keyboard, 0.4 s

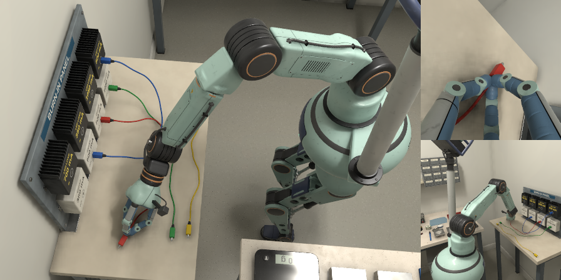R -176 1124 371, -38 64 -67, -91 -38 15, 0, tips 0 -6 147, 7 4 146, -7 5 148. Base. Camera 1147, 3 86 50, 100 -4 0

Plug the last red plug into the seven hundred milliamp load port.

> a3 r47 w11 k1 e14 j1 thumb 0 3 -2 index -4 -2 -2 middle 4 -2 -3
